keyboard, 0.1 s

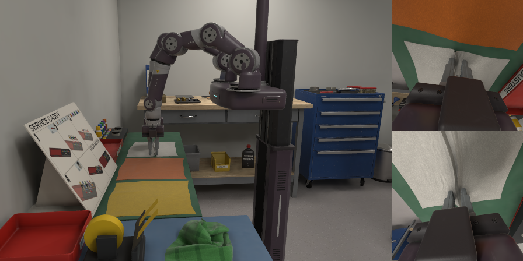R -209 417 1559, 1 100 0, -99 1 -10, 19. L -190 417 1376, -1 100 0, -100 -1 -8, 19. Base. Camera 431, 0 22 97, 100 -1 0

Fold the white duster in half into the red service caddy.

R> x1 L> a1 x1
